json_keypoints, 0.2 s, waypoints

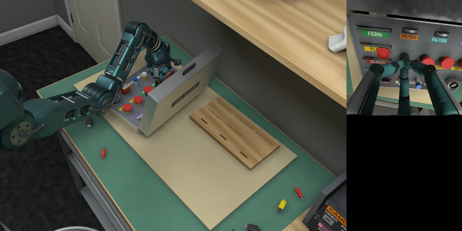R 673 -9 962, 1 0 -100, -86 51 -1, 1, tips 0 -10 153, 7 4 153, -7 4 154. Base. Camera -150 -642 1900, 55 37 -75, 58 -82 1
{"arm": {"points": [672.0, -8.8, 1082.1, 681.9, -14.1, 962.2, 663.8, -3.4, 962.1], "thumb": [0.0, -10.0, 152.7], "index": [6.8, 3.9, 153.2], "middle": [-7.4, 4.3, 153.6]}, "base": [0.0, 0.0, 0.000]}

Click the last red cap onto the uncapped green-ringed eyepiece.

{"arm": {"points": [680.6, -1.5, 1081.8, 697.4, -18.2, 962.7, 664.3, 0.2, 961.4], "thumb": [0.0, -19.0, 152.7], "index": [16.8, 9.9, 152.2], "middle": [-16.4, 9.3, 152.6]}}
